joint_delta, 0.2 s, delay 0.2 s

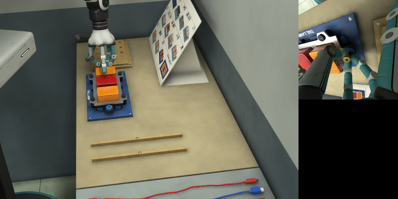R joints -61 43 104 -16 44 34, 337 402 57, 9 -23 -97, 78 63 -8, 10, tips 0 -13 146, 108 -35 134, 8 10 146, -8 11 147, -109 -35 132. Torso joints 769. Base. Camera 882 -985 901, -21 80 -57, 97 23 -3

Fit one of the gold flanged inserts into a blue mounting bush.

R500485501504513494501t500499500i503499497m500501500r500500500l500500500 B500500500
